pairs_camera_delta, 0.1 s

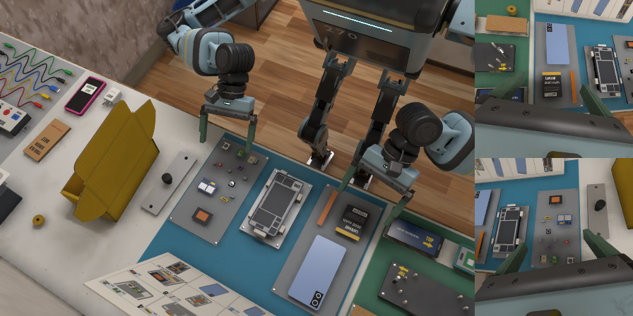R -29 -39 1030, -11 92 38, -95 -22 24, 110. L 284 100 916, -35 80 48, -73 -56 40, 110. Base. Camera 1836, -11 -48 -87

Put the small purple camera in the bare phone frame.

R: position x=+13 y=+15 z=+12 rotation rx=+0.7 ry=+2.9 rz=+5.1 grip=-40 | base forward=+0 left=+0 turn_left=+0.0
